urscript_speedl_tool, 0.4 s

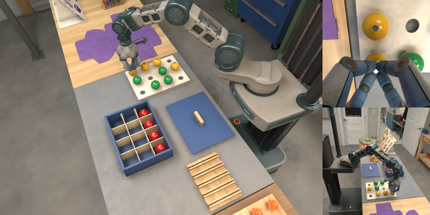R -219 860 883, 0 100 0, -36 0 -93, 9, tips 0 -14 158, 13 0 158, 0 14 158, -14 0 158. Base. Camera 931, -5 82 57, 100 7 0

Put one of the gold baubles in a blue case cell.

speedl(in_tool([0.000, 0.001, -0.014, 0.00, 0.00, 0.00]), a=5)
rq_move(255)
set_thumb([0.000, 0.000, 0.000])
set_index([-0.002, 0.000, -0.002])
set_middle([0.000, -0.002, -0.004])
set_ring([0.002, 0.000, -0.001])
set_base([0.000, 0.000, 0.000])
